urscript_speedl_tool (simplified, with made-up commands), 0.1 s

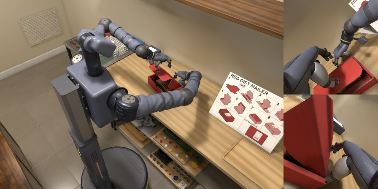R 218 1121 1252, -12 97 23, -45 -26 85, 84, tips 15 -3 125, 23 96 126, 6 96 125, -10 40 66, -21 39 59. L 103 950 1209, 21 97 8, -91 23 -36, 64, tips 15 -7 124, 23 -86 125, 6 -86 125, -10 -41 66, -22 -40 59. Base. Camera 1975, -3 70 71, 100 5 0

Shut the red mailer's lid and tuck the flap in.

right: speedl(in_tool([0.000, 0.000, 0.000, 0.00, 0.00, 0.00]), a=5)
right: rq_move(31)
right: set_thumb([0.000, 0.000, 0.000])
right: set_index([0.004, 0.008, -0.010])
right: set_middle([0.000, 0.000, 0.000])
right: set_ring([0.000, 0.000, 0.000])
right: set_little([0.000, 0.000, 0.000])
left: speedl(in_tool([0.000, 0.009, 0.019, -0.12, -0.05, 0.01]), a=5)
left: rq_move(85)
left: set_thumb([0.000, 0.000, 0.000])
left: set_index([0.000, 0.000, 0.000])
left: set_middle([0.000, 0.000, 0.000])
left: set_ring([0.000, 0.000, 0.000])
left: set_little([0.009, 0.010, 0.008])
set_base([0.000, 0.000, 0.00])
